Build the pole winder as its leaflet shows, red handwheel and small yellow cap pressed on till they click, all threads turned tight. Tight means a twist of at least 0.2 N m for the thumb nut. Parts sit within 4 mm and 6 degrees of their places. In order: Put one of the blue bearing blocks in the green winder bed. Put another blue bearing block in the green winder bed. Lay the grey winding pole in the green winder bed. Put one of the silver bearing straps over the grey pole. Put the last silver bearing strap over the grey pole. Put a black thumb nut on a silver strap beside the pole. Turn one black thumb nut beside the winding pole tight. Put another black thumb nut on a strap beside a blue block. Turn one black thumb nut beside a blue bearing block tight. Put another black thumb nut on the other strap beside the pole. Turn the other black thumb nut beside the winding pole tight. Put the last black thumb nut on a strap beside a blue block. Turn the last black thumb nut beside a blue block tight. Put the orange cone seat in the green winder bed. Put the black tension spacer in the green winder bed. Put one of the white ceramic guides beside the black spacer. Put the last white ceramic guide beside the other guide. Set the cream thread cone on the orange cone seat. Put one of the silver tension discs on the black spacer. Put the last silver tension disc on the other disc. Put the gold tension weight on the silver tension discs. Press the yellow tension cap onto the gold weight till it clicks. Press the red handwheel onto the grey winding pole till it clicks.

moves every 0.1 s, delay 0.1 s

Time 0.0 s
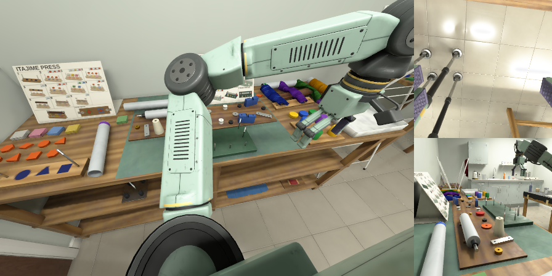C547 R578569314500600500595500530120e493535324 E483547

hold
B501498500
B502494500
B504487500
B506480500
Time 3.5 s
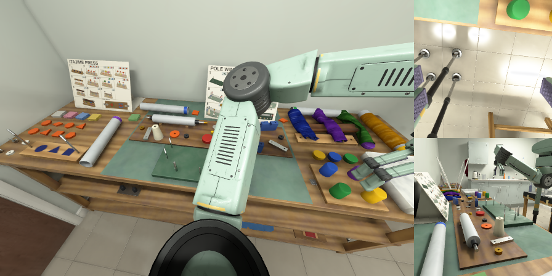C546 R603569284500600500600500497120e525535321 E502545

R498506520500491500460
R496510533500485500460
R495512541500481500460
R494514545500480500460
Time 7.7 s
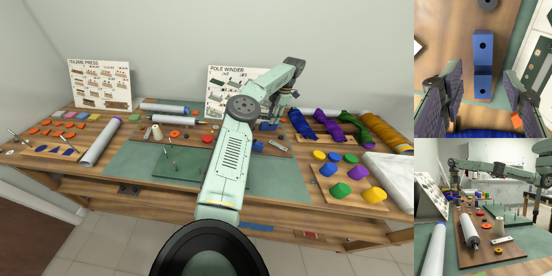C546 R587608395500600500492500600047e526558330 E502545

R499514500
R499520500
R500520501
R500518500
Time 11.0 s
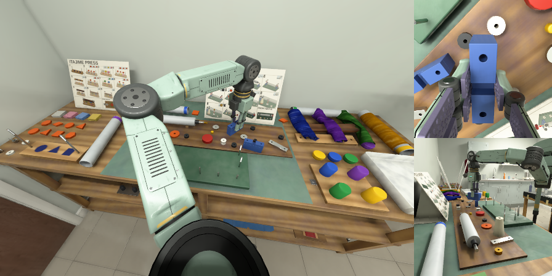C546 R533600371501600501435500576024e462546319 E502545

R450492478499483500500e459504471
R450492478499483500500e461508471
R450492478499483500500e464503467
R450491478499483501500
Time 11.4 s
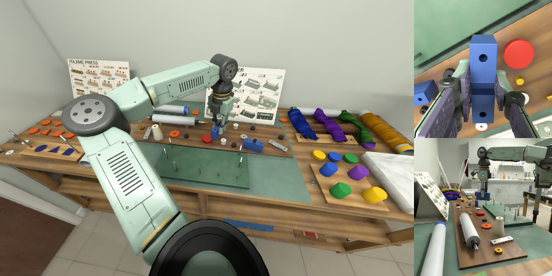C546 R512597362501600501418500558024e444546306 E502545

R449492478499483501500
R451492479499483500500
R451492478499483500500
R452492479499484500500
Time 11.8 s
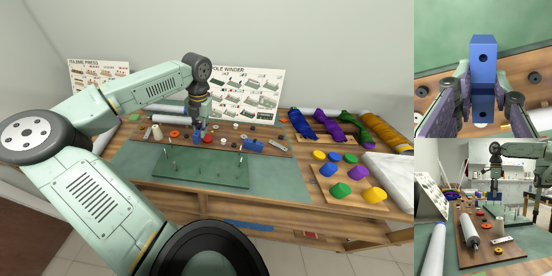C546 R492594353500600501407500536024e431544289 E502545

R455493480500485500500
R466494485500489500500
R478496490499493500500
R489498495499496501500
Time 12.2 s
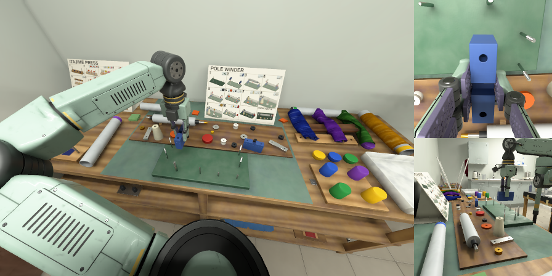C545 R475591345501600501402500518024e423544273 E502545

R496499499
hold
hold
R491501503
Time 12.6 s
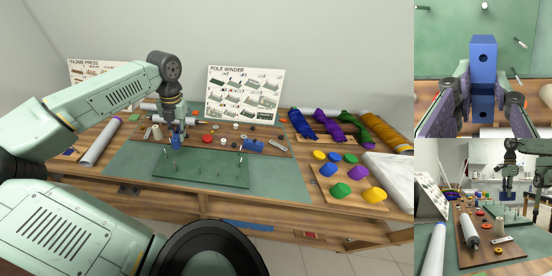C546 R473591345500600500401500516024e423543271 E502545

R481501506
R472502509500499499500
R470503510
R474507508500499500500
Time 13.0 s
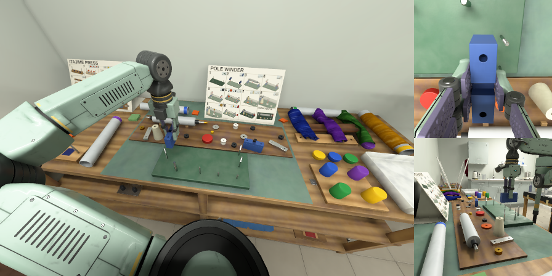C546 R466591347500600500401500515024e422545270 E502545

R481511506
R490513504
R497513501
R500511500
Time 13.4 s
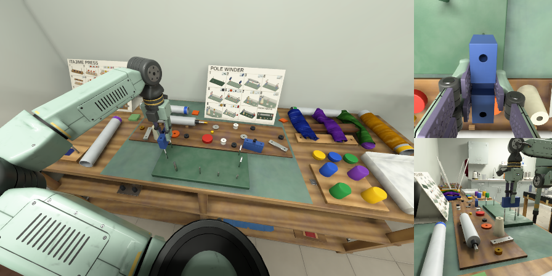C546 R458596350501600500401501515024e420548269 E502545

R500510500
R500514500
R500518500
R500519500
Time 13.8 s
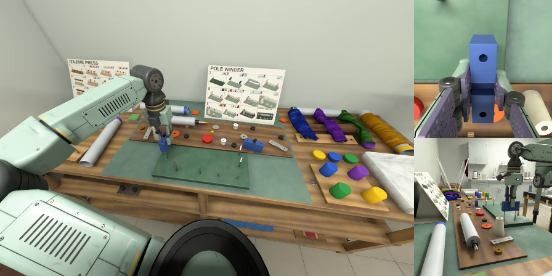C546 R458601350500600500401500515024e419550269 E502545

R500519500
R501519500
R501518501
R500518501
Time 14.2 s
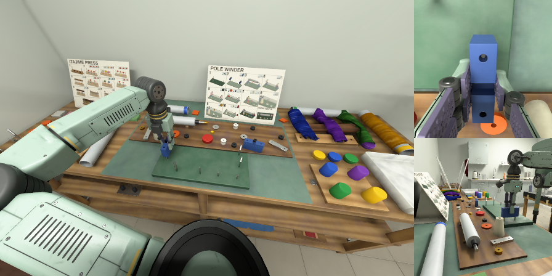C546 R458610350500600500401500515024e418554269 E502545

R500515501
R500509500
hold
hold
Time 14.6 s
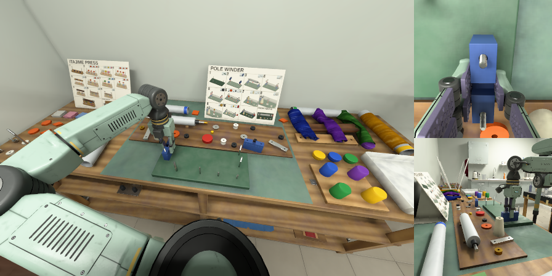C546 R458615350500600500401500515024e418557269 E502545

R500501501500499500514
hold
hold
R500500500
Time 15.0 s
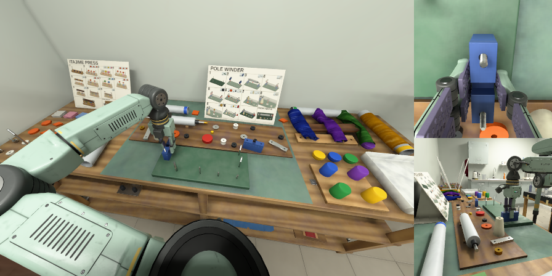C546 R458615350500600500401500514031e418557269 E502545

hold
hold
R500494500
R500483499
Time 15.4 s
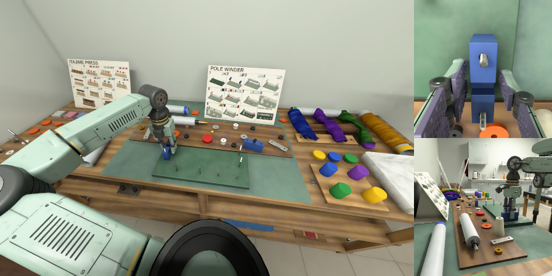C546 R458615350500600500401500514038e418557269 E502545

R502470500500500500508
R505460500500499500500
R517464502500495500500
R534480503500487500500
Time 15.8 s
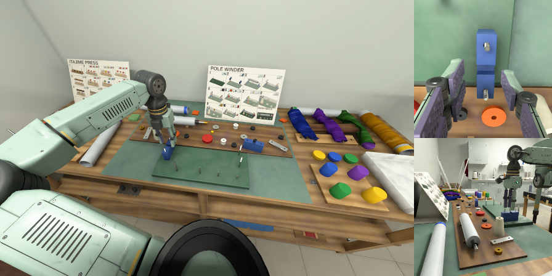C546 R459604350500600500401500513042e419552269 E502545

R548495504500482500500
R554500505500481500500
R555501505500481500500e516498534
R555501505500480499500e516506537
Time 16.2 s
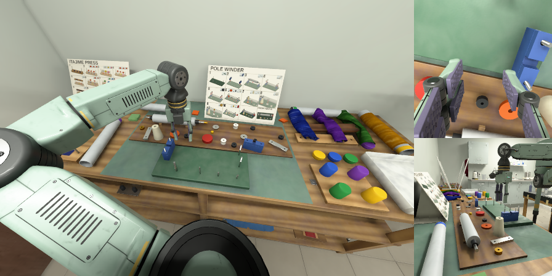C546 R480599352500600501401500488046e425544277 E502545

R554501505500480499500e520500535
R554500505500481499500e523500536
R554500504500481500500e525504537
R554501505500481499500e528500535
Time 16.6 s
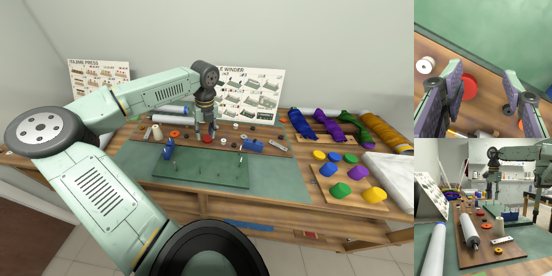C546 R500599354500600500407500464046e433545293 E502545

R554501505500480499500e532495533
R554500505500480499500e534503535
R554501505500480500500e536504533
R555501505500480500500e540499530
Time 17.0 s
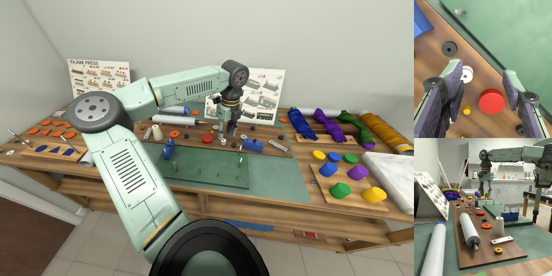C545 R525600356500600500423500436046e446545308 E502545

R555500505501481500500
R554500505501481499500e541502525
R549504505501481499500e538511524
R539512504500482499500e531511518
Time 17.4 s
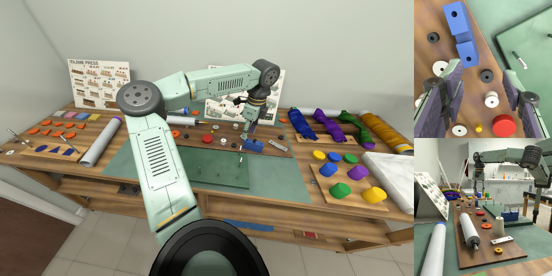C545 R548600358500600500444500417046e464545320 E502545

R527517502500484499500e521507511
R514517501501488500500e510506506
R505514500501493500500e503505503
R501507500
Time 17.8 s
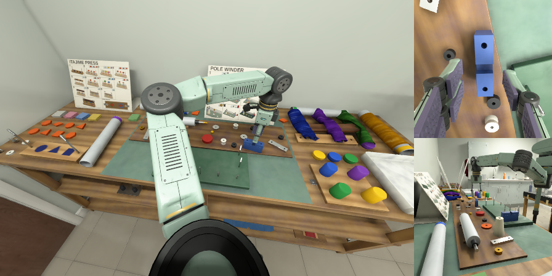C546 R558607359499600500462500407046e474548325 E502545

hold
hold
hold
R498507500500499500500
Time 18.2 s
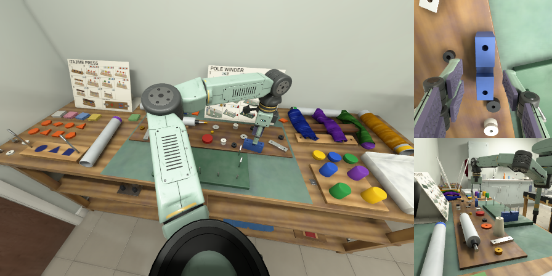C546 R558608359500600501463500407046e474549325 E502545

R497514499
R497519499
R499520499
R500519500
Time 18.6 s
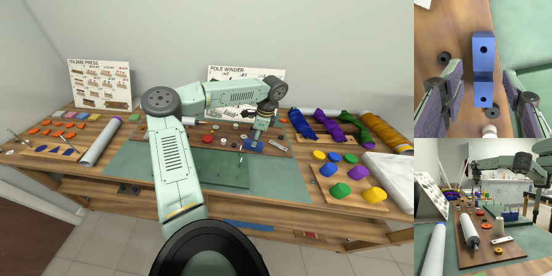C546 R557613359500600500464500407046e473551326 E502545

R501515500
R501508500
hold
hold
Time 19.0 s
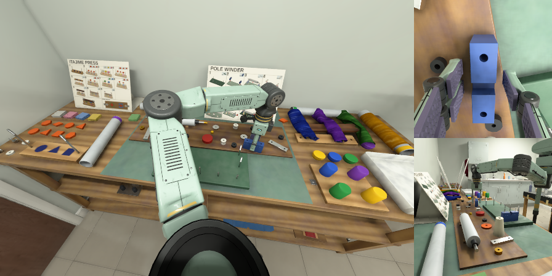C546 R557619359500600500464500407046e472553326 E502545

hold
R499500500500500500460
R499500500500500500460
R500500500500500500460
R501500500500500500460
hold
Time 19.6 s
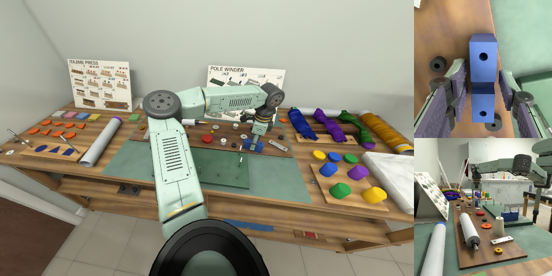C546 R557619359500600500464500407033e472553326 E502545

R500500500
hold
hold
R499495499
